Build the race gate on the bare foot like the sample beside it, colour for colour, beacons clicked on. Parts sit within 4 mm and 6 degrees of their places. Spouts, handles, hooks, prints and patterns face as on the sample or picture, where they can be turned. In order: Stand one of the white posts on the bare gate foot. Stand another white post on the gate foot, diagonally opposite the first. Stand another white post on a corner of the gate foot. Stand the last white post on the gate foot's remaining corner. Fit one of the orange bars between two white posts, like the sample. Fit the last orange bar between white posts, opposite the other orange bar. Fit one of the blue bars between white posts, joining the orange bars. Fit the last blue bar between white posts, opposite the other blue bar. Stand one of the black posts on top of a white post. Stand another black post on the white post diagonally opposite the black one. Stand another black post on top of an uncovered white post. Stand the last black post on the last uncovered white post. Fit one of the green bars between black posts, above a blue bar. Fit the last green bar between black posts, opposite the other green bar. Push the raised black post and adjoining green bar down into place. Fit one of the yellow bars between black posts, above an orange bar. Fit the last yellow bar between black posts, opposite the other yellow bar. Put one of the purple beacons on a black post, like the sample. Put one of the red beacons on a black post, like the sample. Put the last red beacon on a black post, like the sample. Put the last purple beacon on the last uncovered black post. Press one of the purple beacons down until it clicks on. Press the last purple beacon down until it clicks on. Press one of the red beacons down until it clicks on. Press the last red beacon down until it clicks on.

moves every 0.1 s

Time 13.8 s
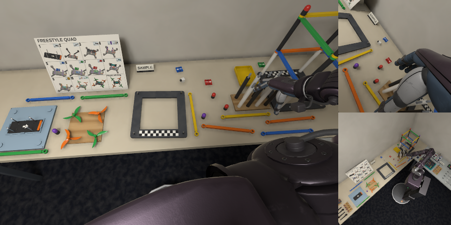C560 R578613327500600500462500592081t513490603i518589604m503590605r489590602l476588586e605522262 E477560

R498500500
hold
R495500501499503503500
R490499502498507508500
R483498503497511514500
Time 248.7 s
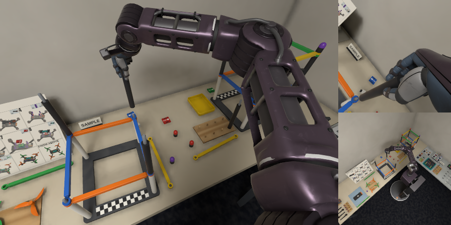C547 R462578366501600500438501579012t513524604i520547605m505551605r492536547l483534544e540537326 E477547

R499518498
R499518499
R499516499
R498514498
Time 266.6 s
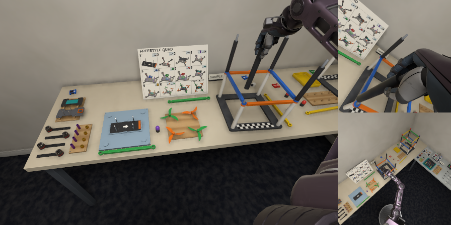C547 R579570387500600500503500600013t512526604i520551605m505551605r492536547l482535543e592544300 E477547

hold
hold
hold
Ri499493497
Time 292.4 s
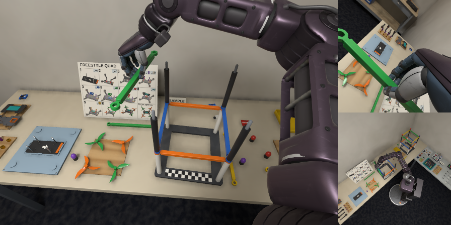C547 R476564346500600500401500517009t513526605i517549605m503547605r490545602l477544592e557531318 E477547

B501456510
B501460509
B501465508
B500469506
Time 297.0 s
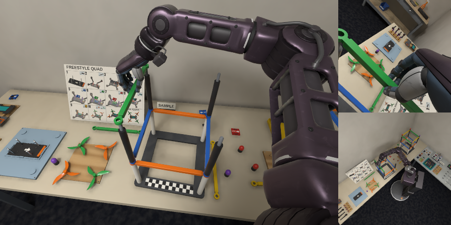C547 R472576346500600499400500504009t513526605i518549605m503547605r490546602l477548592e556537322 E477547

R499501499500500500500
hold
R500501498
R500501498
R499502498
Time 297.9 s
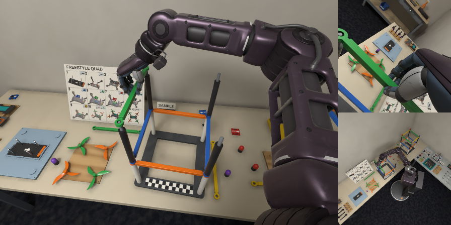C547 R472578346500600499400500504009t513526605i518549605m503547605r490546602l477548592e557539323 E477547

R500505498
R500505498
R500505499
R499505499
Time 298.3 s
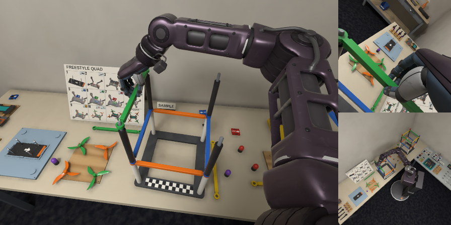C547 R472580346500600499400500504009t513526605i518549605m503547605r490546602l477548592e557540323 E477547

R499505499
R499505498
R499504498
R500505498e500499500
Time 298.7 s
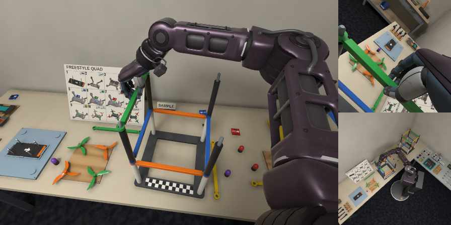C547 R472582346500600499400500504009t513526605i518549605m503547605r490546602l477548592e557541323 E477547

R500505499
R499505499
R499503499
R499502498
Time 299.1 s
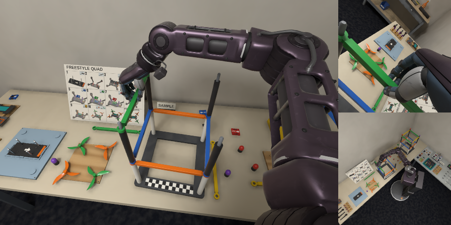C547 R472584346500600499400500504009t513526605i518549605m503547605r490546602l477548592e557541323 E477547

R499499499
R500499499
hold
hold
R499500498
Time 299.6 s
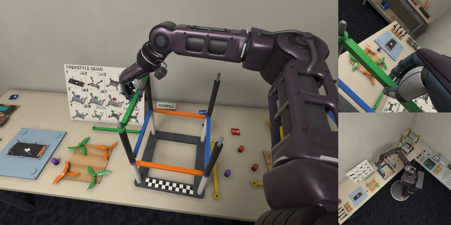C547 R472584346500600499400500504009t513526605i518549605m503547605r490546602l477548592e557541323 E477547

hold
R499499498t499508498i500497499m500497499r500499499
Rt500501500i500499500m500499500r500499500
R499498499t500498500i500502500m500502500r500502500l500502500
R499497499t500496500i500504500m500504500r500504500l500505500
Rt500492499i500510499m500513499r500514500l500514500
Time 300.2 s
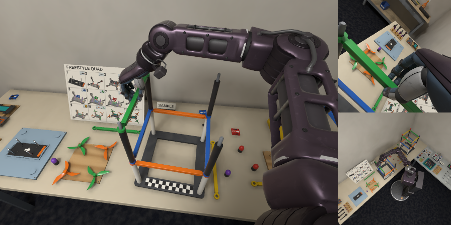C547 R472583346500600499400500504015t513523605i518552605m502550605r490548602l477551592e557541323 E477547

Ri500509500l499511500
R500495498t500497500i500506500m501508500l500508500
R500488498l500503499
R498480498
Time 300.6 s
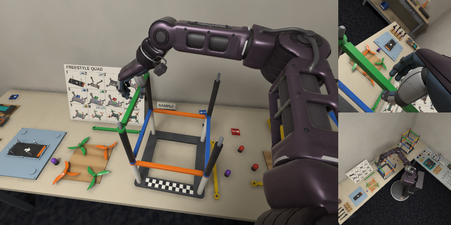C547 R472581346500600499400500504028t513518605i518559605m503560605r490560602l477561592e557540323 E477547

R496473498
R493471498
R491471498
R492477498
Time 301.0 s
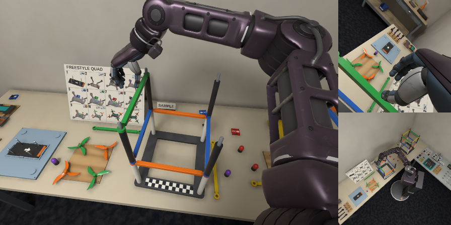C547 R470570345500600499400500504028t513519605i518559605m503560605r490560602l477561591e554535323 E477547

R495487498
hold
hold
hold
B501503498
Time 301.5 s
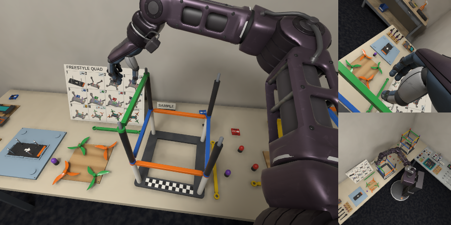C547 R469568345500600499400500504028t513519605i518559605m503560605r490560602l477561591e553534323 E477547

B503510495
B505518490
B507526486
B509533482
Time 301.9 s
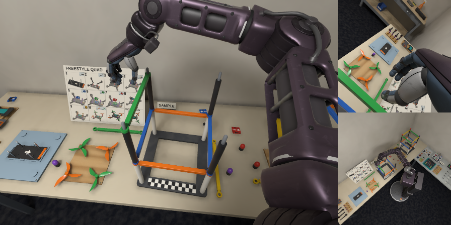C547 R468568345500600499400500504028t513519605i518559605m503560605r490560602l477561591e552534323 E477547

B511540479
B514546475
B516551472
B517556469
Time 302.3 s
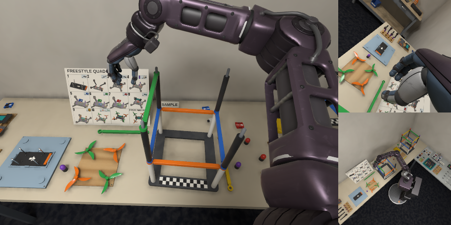C547 R469568345500600499400500504028t513519605i518559605m503560605r490560602l477561591e550534322 E477547

B518560467
B519565465
B520568463
B521569462
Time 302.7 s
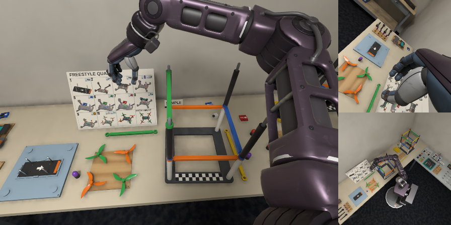C547 R469568345500600499400500504028t513519605i518559605m503560605r490560602l477561591e553534323 E477547

B522570461
B522570462
B521569462
B521568463
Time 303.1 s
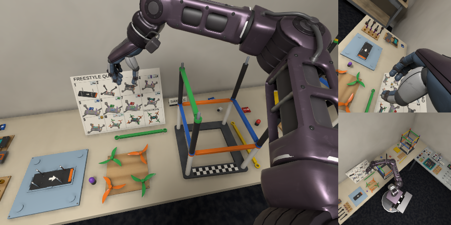C547 R469568345500600499400500504028t513519605i518559605m503560605r490560602l477561591e553534323 E477547

B520565464
B519563465
B518559467
B516554471
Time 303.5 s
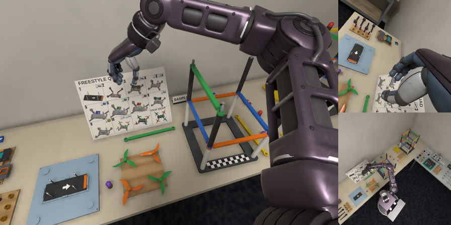C547 R469568346500600499400500504028t513519605i518559605m503560605r490560602l477561591e554534323 E477547

B514549474
B512543476
B511536480
B509529484
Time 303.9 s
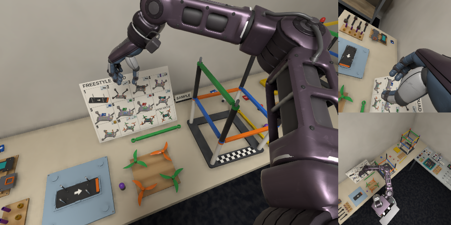C547 R469568346500600499400500504028t513519605i518559605m503560605r490560602l477561591e554534323 E477547

B506522488
B504515492
hold
hold
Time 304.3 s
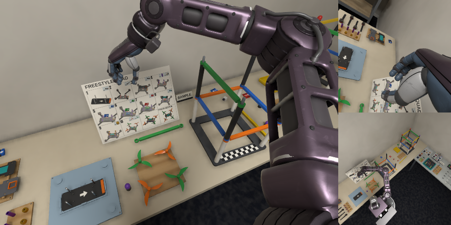C547 R469568345500600499400500504028t513519605i518559605m503560605r490560602l477561591e554534323 E477547

hold
hold
hold
hold
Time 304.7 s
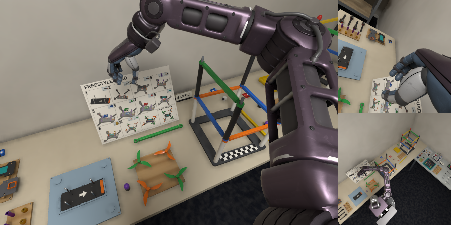C547 R469568345500600499400500504028t513519605i518559605m503560605r490560602l477561591e553534323 E477547

R499509502500503500500
R502520507500507500500
R503534513500513500500
R503543518501516500500
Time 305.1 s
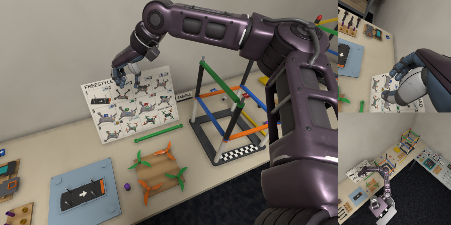C547 R470575348500600499401500513028t513519605i518559605m503560605r490560602l477561591e554537323 E477547

R502552520500518500500e502515502
R502554521500519500500e498516503
R502554522501519500500
R502554522501518500500
